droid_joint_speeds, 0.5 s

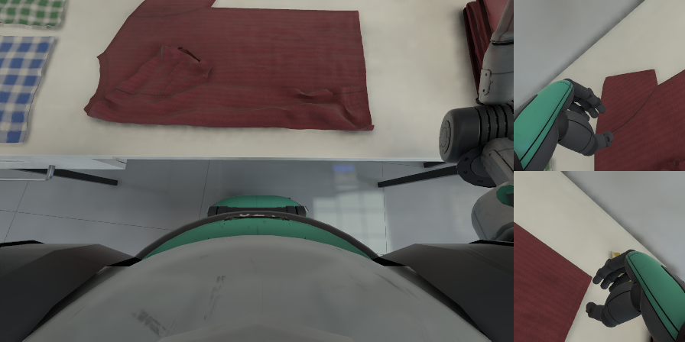R joints 59 32 -16 107 33 -103 23, 596 -242 927, 1 -1 -100, 100 -1 1, 30, tips 15 24 125, 21 70 126, 4 69 126, -12 70 122, -28 72 109. L joints 75 43 -38 93 48 -88 29, 650 249 922, 0 0 -100, -100 1 0, 30, tips 15 -24 125, 21 -69 126, 4 -69 125, -13 -70 122, -28 -72 109. Torso joints 151. Base. Head 0 63. Camera 161 0 1154, 22 0 -98, 0 -100 0

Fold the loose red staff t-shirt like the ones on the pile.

[-0.01, 0.01, 0.01, 0.04, 0.01, -0.02, 0.01, 0.69, 0.000, 0.000, 0.000, 0.000, 0.000, 0.000, 0.000, 0.000, 0.000, 0.000, 0.000, 0.000, 0.000, 0.000, 0.000, -0.01, 0.02, 0.01, 0.04, 0.01, -0.01, 0.02, 0.69, 0.000, 0.000, 0.000, 0.000, 0.000, 0.000, 0.000, 0.000, 0.000, 0.000, 0.000, 0.000, 0.000, 0.000, 0.000, 0.000, 0.064, 0.000, 0.000, 0.00, 0.00]
